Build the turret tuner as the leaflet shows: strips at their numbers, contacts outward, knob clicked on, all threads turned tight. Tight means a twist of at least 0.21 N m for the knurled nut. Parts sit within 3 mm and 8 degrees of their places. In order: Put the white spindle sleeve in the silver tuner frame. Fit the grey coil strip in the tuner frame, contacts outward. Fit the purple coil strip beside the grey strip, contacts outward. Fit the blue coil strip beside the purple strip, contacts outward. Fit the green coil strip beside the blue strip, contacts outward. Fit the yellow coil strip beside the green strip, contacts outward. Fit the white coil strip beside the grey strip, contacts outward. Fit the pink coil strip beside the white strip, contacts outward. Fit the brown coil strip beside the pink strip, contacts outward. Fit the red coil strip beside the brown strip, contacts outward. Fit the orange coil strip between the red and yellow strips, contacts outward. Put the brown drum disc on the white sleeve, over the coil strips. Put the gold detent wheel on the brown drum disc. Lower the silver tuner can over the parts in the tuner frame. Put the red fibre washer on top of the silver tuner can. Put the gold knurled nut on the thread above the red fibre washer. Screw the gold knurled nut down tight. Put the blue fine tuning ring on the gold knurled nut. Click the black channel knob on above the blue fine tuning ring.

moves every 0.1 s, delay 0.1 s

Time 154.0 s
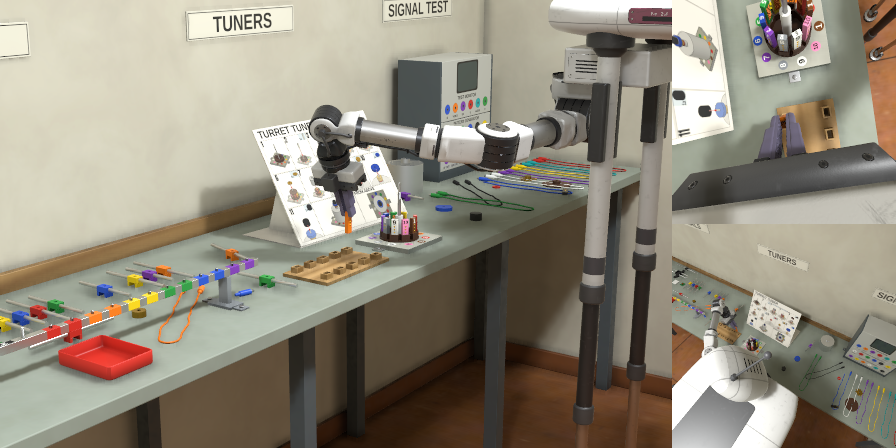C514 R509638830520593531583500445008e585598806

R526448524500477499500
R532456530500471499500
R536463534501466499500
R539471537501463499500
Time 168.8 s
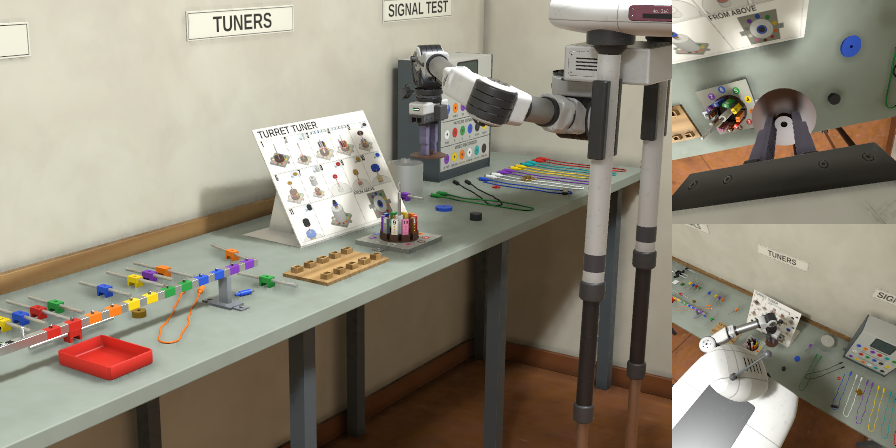C514 R557618892501600500560499580023e586573808

R470491445e531492480
R472494446e528489485
R476507452e520500488
R481521462
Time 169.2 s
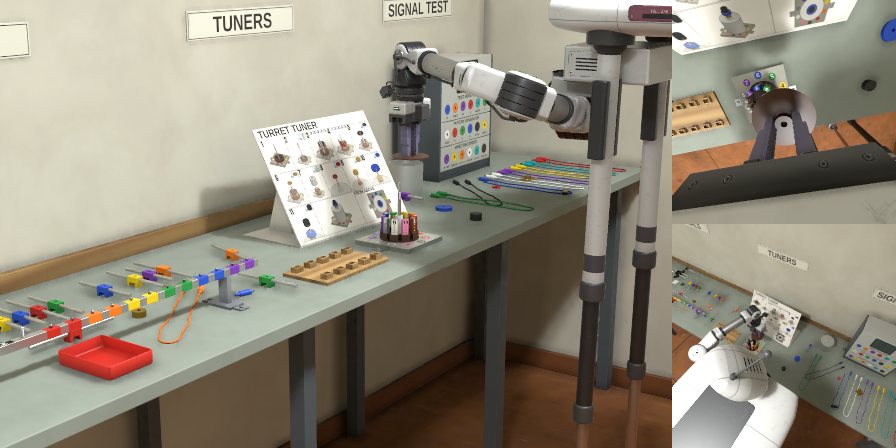C514 R544614869500600500560500580023e599569799

R488527478
R495524492
R499515499
hold
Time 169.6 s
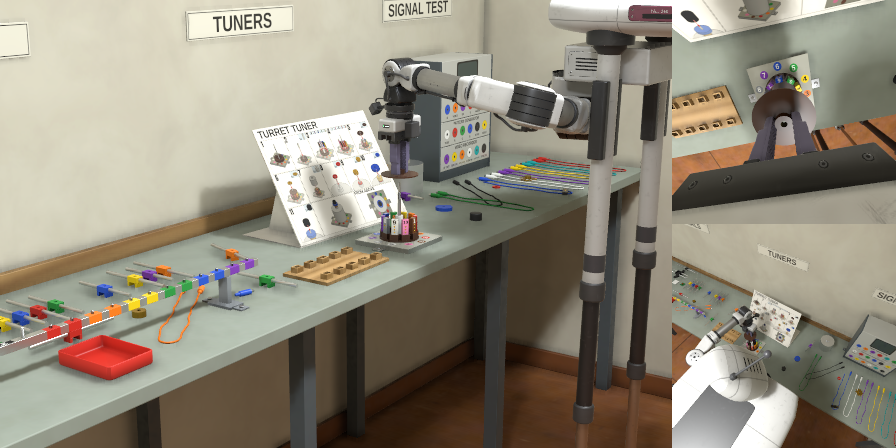C514 R538624858500600500560500580023e602575796

hold
hold
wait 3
R501502500
R501505500
